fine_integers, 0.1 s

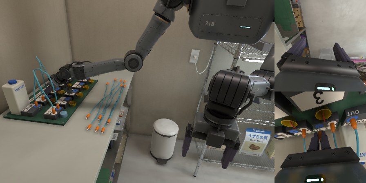R 228 -879 82, 8 -72 -69, 99 12 -1, 12. L 534 -31 226, 0 0 -100, 0 100 0, 94. Base. Camera 905 -124 590, -84 -25 -48, -32 95 6
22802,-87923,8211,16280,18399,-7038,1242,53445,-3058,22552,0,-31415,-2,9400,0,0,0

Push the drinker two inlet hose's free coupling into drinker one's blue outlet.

22845,-88064,7917,16333,18421,-6939,0,53442,-3059,22554,-1,-31415,-1,9400,11,-2,1
